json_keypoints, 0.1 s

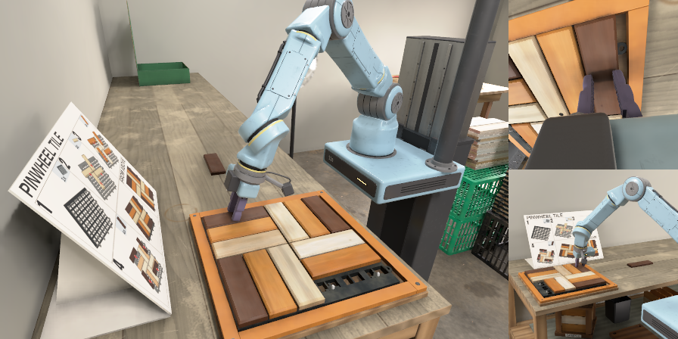R 626 281 910, 32 0 -95, 1 -100 0, 26. Base. Camera 777 847 1304, -29 -85 -44, -95 32 0
{"arm": {"points": [588.1, 281.3, 1023.8, 626.0, 304.4, 909.9, 626.5, 258.1, 910.1]}, "base": [0.0, 0.0, 0.000]}

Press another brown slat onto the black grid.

{"arm": {"points": [589.0, 281.5, 1012.2, 625.8, 304.5, 897.9, 626.4, 258.1, 898.1]}}
